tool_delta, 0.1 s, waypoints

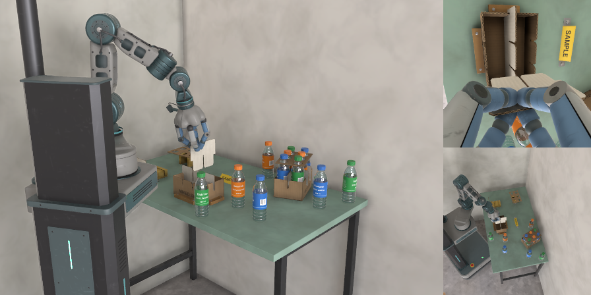R -92 487 1632, 20 96 21, 98 -20 -1, 3, tips 0 -11 157, 11 0 157, 0 11 157, -11 0 157. Base. Camera 696, 0 29 96, 100 1 0

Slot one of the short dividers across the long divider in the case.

R497496514500500499497t500520488i471500479m500470479r531500479 B500500500
